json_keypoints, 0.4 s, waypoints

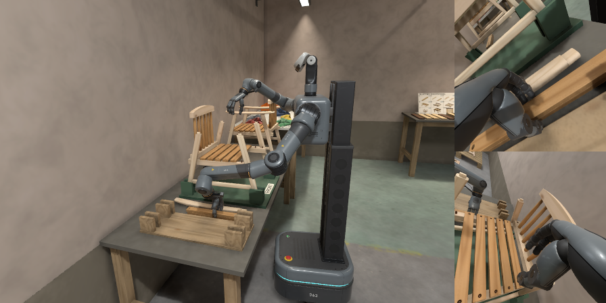R 501 -222 460, 7 9 -99, 70 70 11, 45, tips 16 16 124, 26 78 125, 6 77 124, -15 78 121. L 523 323 14, -2 -1 -100, 12 99 -1, 44, tips 17 -17 123, 26 -77 124, 6 -78 124, -15 -78 121. Base. Camera 192 1555 703, 20 -94 -27, -98 -20 -4
{"right": {"points": [492.3, -232.5, 578.9, 478.1, -244.7, 456.0, 523.9, -199.1, 463.4], "thumb": [16.4, 16.0, 123.8], "index": [26.3, 77.6, 125.1], "middle": [5.6, 77.5, 124.4], "ring": [-15.3, 77.8, 121.0]}, "left": {"points": [524.8, 324.0, 134.0, 526.8, 355.0, 13.7, 519.0, 291.3, 14.3], "thumb": [16.6, -16.7, 123.0], "index": [26.3, -77.3, 124.4], "middle": [5.6, -77.7, 124.4], "ring": [-15.3, -77.6, 121.1]}, "base": [0.0, 0.0, 0.000]}

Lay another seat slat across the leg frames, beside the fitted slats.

{"right": {"points": [492.0, -232.5, 579.6, 477.5, -245.0, 456.6, 524.1, -198.6, 464.2], "thumb": [16.4, 15.4, 123.9], "index": [26.6, 77.2, 125.1], "ring": [-15.7, 77.6, 121.0]}, "left": {"points": [524.5, 323.5, 132.8, 526.4, 350.5, 12.6, 520.0, 295.0, 13.1], "thumb": [16.6, -21.7, 123.0], "index": [26.3, -73.3, 124.4], "middle": [5.6, -72.7, 124.4], "ring": [-15.3, -72.6, 121.1]}, "base": [-0.1, 0.0, 0.000]}
